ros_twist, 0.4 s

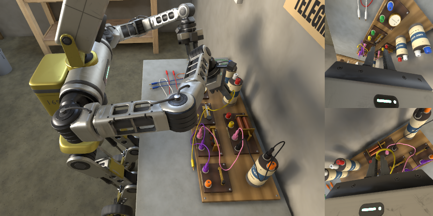R 567 -11 256, 60 -20 -77, -33 -94 -2, 10. L 463 250 255, 17 -47 -87, 94 33 1, 24. Base. Camera 291 -582 845, 1 66 -75, 100 -4 -2

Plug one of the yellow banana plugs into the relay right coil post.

right_twist: {linear: {x: -0.024, y: -0.007, z: 0.048}, angular: {x: 0.03, y: -0.01, z: 0.03}}
right_gripper: {position: 0.000}
left_twist: {linear: {x: 0.000, y: 0.000, z: 0.000}, angular: {x: 0.00, y: 0.00, z: 0.00}}
left_gripper: {position: 0.024}
cmd_vel: {linear: {x: 0.000, y: 0.000}, angular: {z: 0.000}}
